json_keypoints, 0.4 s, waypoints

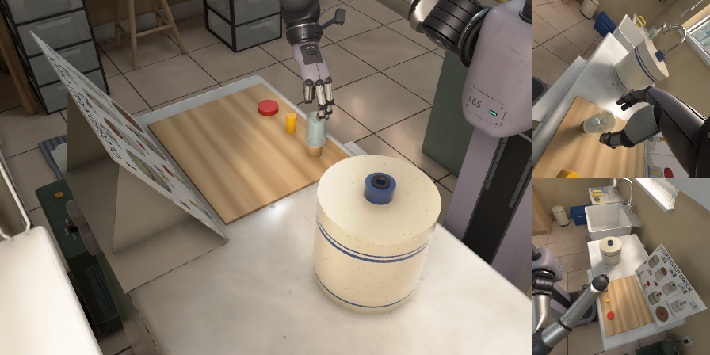R 396 -163 128, 0 0 -100, 28 96 0, 54, tips 12 6 104, 20 72 105, 6 72 106, -9 33 55. Base. Camera 875 481 684, -36 -64 -68, -86 51 -2
{"arm": {"points": [396.3, -163.0, 248.0, 385.2, -198.0, 127.9, 406.2, -127.2, 128.1], "thumb": [12.5, 5.9, 104.5], "index": [20.2, 72.3, 105.3], "middle": [5.8, 72.3, 105.5], "ring": [-8.5, 33.4, 55.1]}, "base": [0.0, 0.0, 0.000]}

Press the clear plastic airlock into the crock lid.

{"arm": {"points": [397.1, -160.7, 239.1, 385.9, -196.0, 119.1, 407.4, -125.1, 119.2], "thumb": [12.5, 5.6, 104.5], "index": [20.1, 72.2, 105.3], "middle": [5.8, 72.5, 105.6], "ring": [-8.6, 34.2, 53.6]}}
